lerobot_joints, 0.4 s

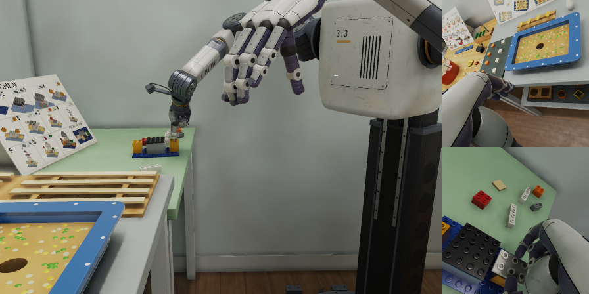R joints 44 100 -74 113 55 -84 147, 301 -613 823, 11 -5 -99, -48 -88 -1, 18, tips 17 22 107, 18 64 108, 6 45 63, -10 42 56, -22 42 51. L joints 75 38 -45 104 53 -103 45, 591 199 1086, 0 0 -100, -100 0 0, 96, tips 15 12 123, 21 -106 124, 4 -106 125, -13 -107 122, -28 -104 102. Torso joints 648. Base. Camera 941 592 1150, -55 -79 -26, -82 58 -1
{"right_j1.pos": 43.6, "right_j2.pos": 99.5, "right_j3.pos": -74.3, "right_j4.pos": 113.4, "right_j5.pos": 54.8, "right_j6.pos": -84.3, "right_j7.pos": 146.8, "right_grip.pos": 18, "right_thumb_x.pos": 16.6, "right_thumb_y.pos": 21.5, "right_thumb_z.pos": 107.2, "right_index_x.pos": 17.6, "right_index_y.pos": 63.5, "right_index_z.pos": 108.5, "right_middle_x.pos": 6.4, "right_middle_y.pos": 44.7, "right_middle_z.pos": 63.1, "right_ring_x.pos": -10.1, "right_ring_y.pos": 42.5, "right_ring_z.pos": 55.9, "right_little_x.pos": -21.7, "right_little_y.pos": 41.8, "right_little_z.pos": 50.9, "left_j1.pos": 74.8, "left_j2.pos": 38.4, "left_j3.pos": -45.0, "left_j4.pos": 103.9, "left_j5.pos": 53.5, "left_j6.pos": -103.4, "left_j7.pos": 45.1, "left_grip.pos": 100, "left_thumb_x.pos": 15.0, "left_thumb_y.pos": 12.0, "left_thumb_z.pos": 123.1, "left_index_x.pos": 21.1, "left_index_y.pos": -105.6, "left_index_z.pos": 124.2, "left_middle_x.pos": 4.0, "left_middle_y.pos": -106.2, "left_middle_z.pos": 125.3, "left_ring_x.pos": -12.6, "left_ring_y.pos": -106.9, "left_ring_z.pos": 121.5, "left_little_x.pos": -28.1, "left_little_y.pos": -104.4, "left_little_z.pos": 102.2, "t1.pos": 647.7, "forward.pos": 0.0, "left.pos": 0.0, "turn_left.pos": 0.0}

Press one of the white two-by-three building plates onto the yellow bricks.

{"right_j1.pos": 47.1, "right_j2.pos": 99.4, "right_j3.pos": -79.1, "right_j4.pos": 113.3, "right_j5.pos": 53.5, "right_j6.pos": -83.4, "right_j7.pos": 147.2, "right_grip.pos": 2, "right_thumb_x.pos": 16.7, "right_thumb_y.pos": 24.0, "right_thumb_z.pos": 105.8, "right_index_x.pos": 18.6, "right_index_y.pos": 57.5, "right_index_z.pos": 105.8, "right_middle_x.pos": 6.4, "right_middle_y.pos": 44.7, "right_middle_z.pos": 63.1, "right_ring_x.pos": -10.6, "right_ring_y.pos": 42.0, "right_ring_z.pos": 56.4, "right_little_x.pos": -20.9, "right_little_y.pos": 41.0, "right_little_z.pos": 51.6, "left_j1.pos": 74.7, "left_j2.pos": 38.4, "left_j3.pos": -45.1, "left_j4.pos": 103.9, "left_j5.pos": 53.4, "left_j6.pos": -103.4, "left_j7.pos": 45.1, "left_grip.pos": 100, "left_thumb_x.pos": 15.0, "left_thumb_y.pos": 12.0, "left_thumb_z.pos": 123.1, "left_index_x.pos": 21.1, "left_index_y.pos": -105.6, "left_index_z.pos": 124.2, "left_middle_x.pos": 4.0, "left_middle_y.pos": -106.2, "left_middle_z.pos": 125.3, "left_ring_x.pos": -12.6, "left_ring_y.pos": -106.9, "left_ring_z.pos": 121.5, "left_little_x.pos": -28.1, "left_little_y.pos": -104.4, "left_little_z.pos": 102.2, "t1.pos": 648.6, "forward.pos": 0.0, "left.pos": 0.0, "turn_left.pos": 0.0}
